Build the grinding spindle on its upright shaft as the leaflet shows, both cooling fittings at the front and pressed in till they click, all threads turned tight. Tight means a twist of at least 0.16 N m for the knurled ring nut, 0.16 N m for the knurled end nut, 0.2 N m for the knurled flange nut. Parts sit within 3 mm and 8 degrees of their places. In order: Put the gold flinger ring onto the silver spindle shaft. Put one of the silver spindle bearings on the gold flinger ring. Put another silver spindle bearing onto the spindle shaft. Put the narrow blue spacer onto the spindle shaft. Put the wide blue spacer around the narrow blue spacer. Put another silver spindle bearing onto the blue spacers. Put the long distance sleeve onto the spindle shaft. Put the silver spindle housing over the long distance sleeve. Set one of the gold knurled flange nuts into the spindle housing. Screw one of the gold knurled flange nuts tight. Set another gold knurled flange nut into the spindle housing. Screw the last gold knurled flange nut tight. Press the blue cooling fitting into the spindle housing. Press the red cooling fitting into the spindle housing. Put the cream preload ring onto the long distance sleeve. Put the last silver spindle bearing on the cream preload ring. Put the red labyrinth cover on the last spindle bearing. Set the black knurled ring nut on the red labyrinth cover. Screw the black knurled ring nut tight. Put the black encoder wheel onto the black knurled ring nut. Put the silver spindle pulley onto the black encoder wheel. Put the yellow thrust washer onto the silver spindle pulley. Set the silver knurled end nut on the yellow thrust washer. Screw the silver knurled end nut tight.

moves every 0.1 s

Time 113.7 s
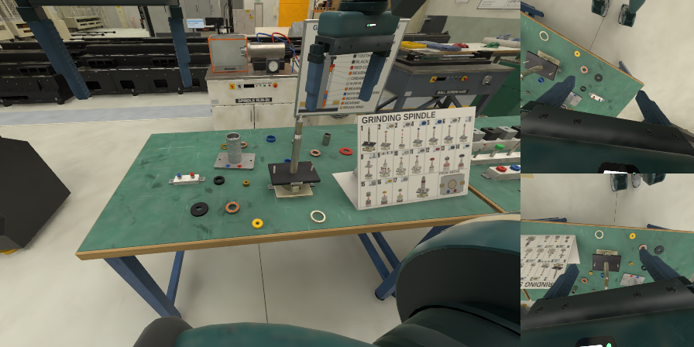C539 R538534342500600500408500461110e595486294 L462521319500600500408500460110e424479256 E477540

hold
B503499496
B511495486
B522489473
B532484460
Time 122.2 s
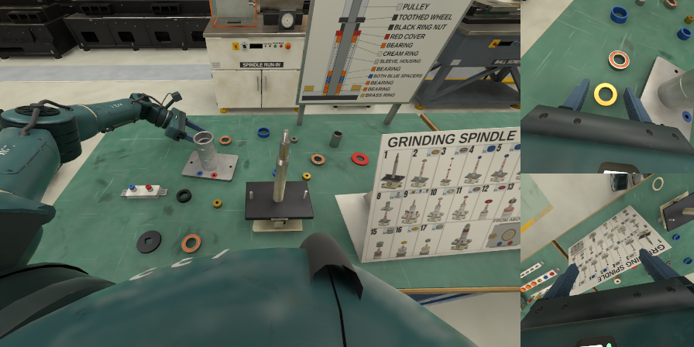C549 R600531298500600500404500527110e614483225 L451622396573567514520499402062e411555319 E515550

L501507499
hold
hold
L500500501500500500477
hold
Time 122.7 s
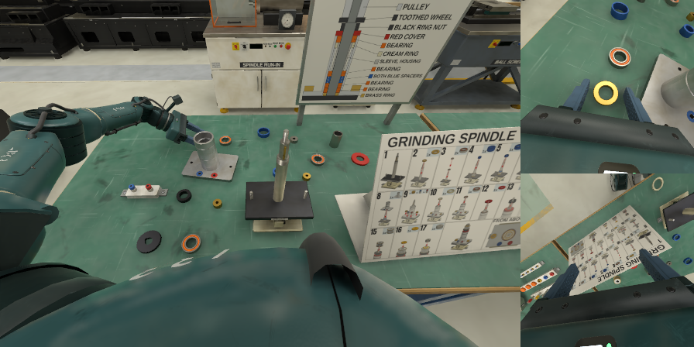C549 R600531298500600500404500527110e614483225 L451623396573567514520499402057e413556319 E515550

hold
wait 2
L500500500500500500492
hold
hold
L500481500e490483499
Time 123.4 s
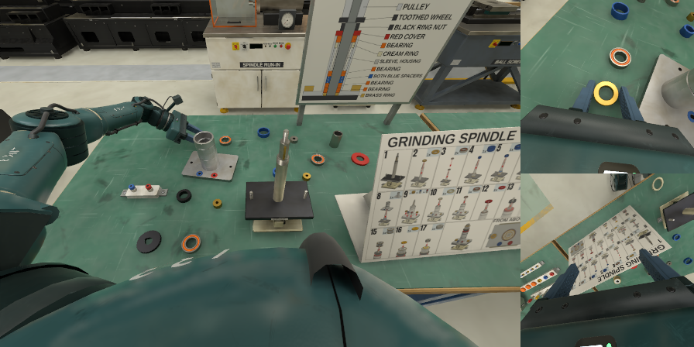C549 R600531298500600500404500527110e614483225 L451623395573567513519499402044e413556319 E515550

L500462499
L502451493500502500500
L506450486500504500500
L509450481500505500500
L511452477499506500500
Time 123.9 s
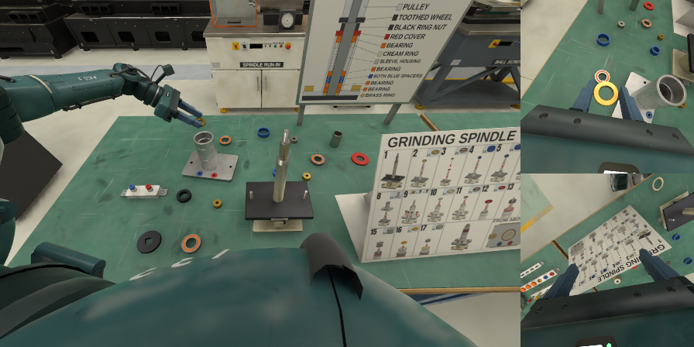C549 R600531298500600500404500527110e614483225 L454596389573567510514499401044e400540314 E515550

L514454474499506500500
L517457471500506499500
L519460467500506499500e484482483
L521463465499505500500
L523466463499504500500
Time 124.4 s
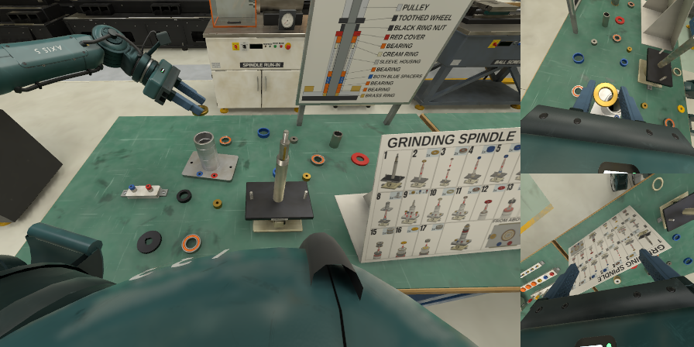C549 R600531298500600500404500527110e614483225 L465574372574567502505499400036e390530305 E515550

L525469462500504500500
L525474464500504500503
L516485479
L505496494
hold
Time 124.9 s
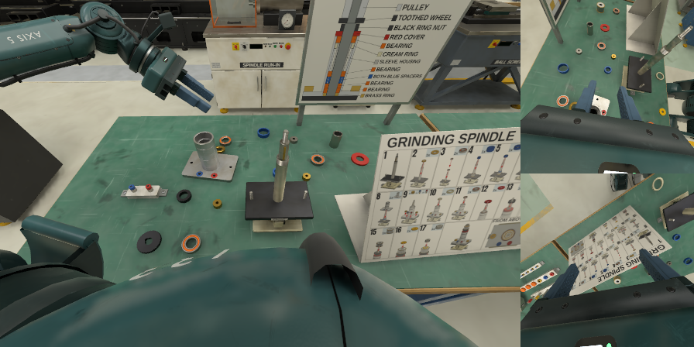C549 R600531298500600500404500527110e614483225 L473565360574567500501499400039e387528300 E515550

hold
hold
L500501502500500500461
L499509512500502501500
L499519524500505501500
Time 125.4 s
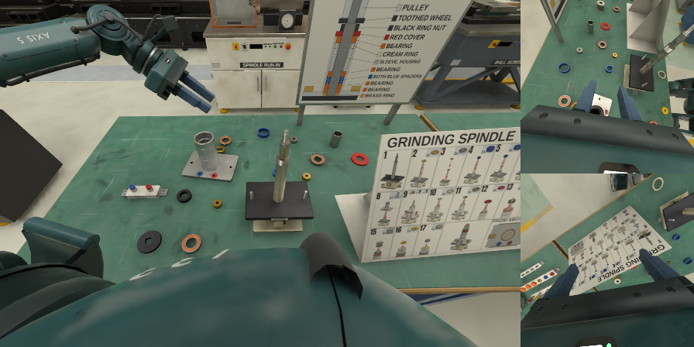C549 R600531298500600500404500527110e614483225 L472568363573568498498499400039e388528302 E515550

L498530530500506501500
L497538530500506502500
L497542527501505501500
L496544524501505500500
L494547519500505500500
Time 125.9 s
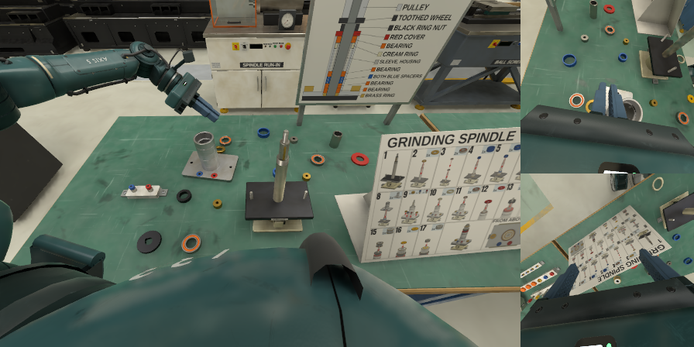C549 R600531298500600500404500527110e614483225 L470590378572569489487498401002e401535315 E515550

L494548514500504499500e522522514
L494547510501503498500e520523511
L495544507500503498500
L497535503
L498522501
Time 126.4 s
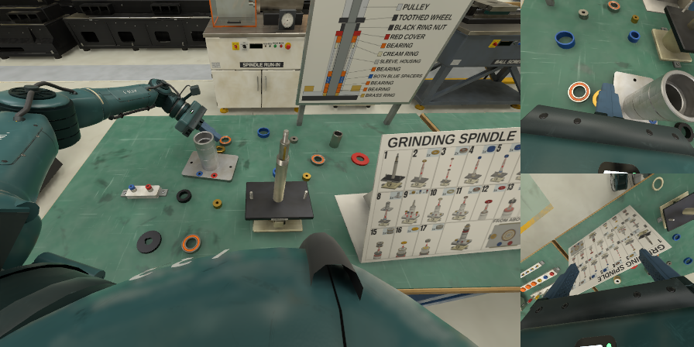C549 R600531298500600500404500527110e614483225 L468611382573567485481498402000e413548321 E515550

L499512501
L500506501
hold
L500501500
hold
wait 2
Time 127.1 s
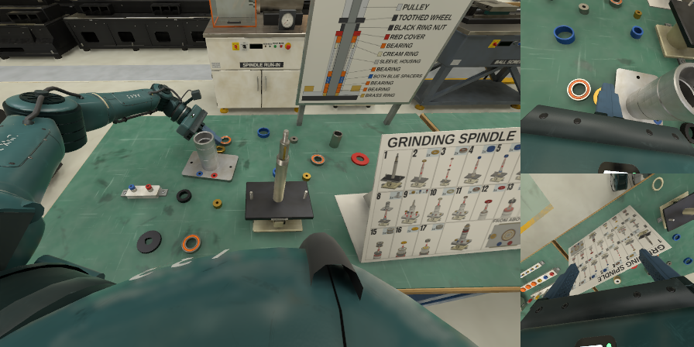C549 R600531298500600500404500527110e614483225 L468615382573567485481499402000e415550322 E515550

L500507500
L500514500
L500514500
L500510501
L499508500501500500500
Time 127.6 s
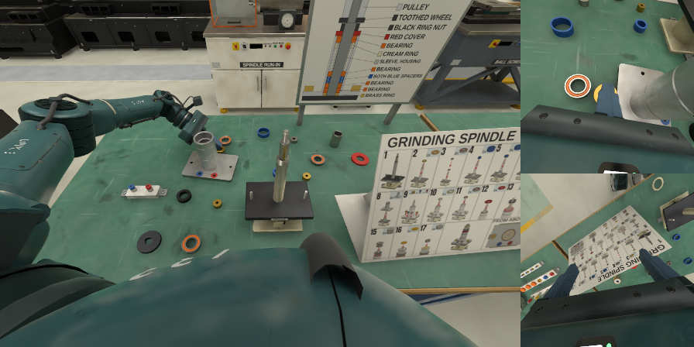C549 R600531298500600500404500527110e614483225 L468620382573567485481499402000e417554322 E515550

L499507500
L496505502
L495503503500499500500
L493502504500498500500
L492502504500497500500
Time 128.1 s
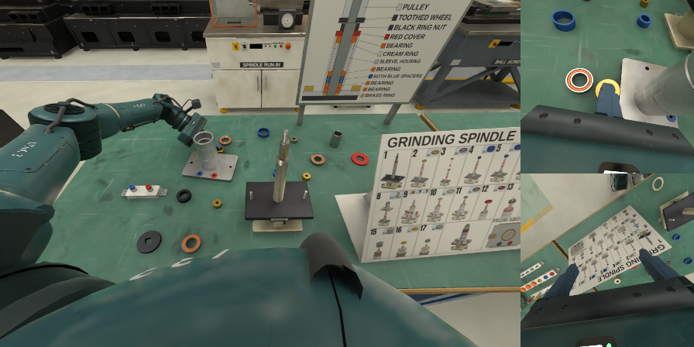C549 R600531298500600500404500527110e614483225 L465623383573567487483499402000e419556322 E515550

L489501507500495500500
L484501510500493500500
L482501511500492500500
L481501511500491501500
L480501512500491501500
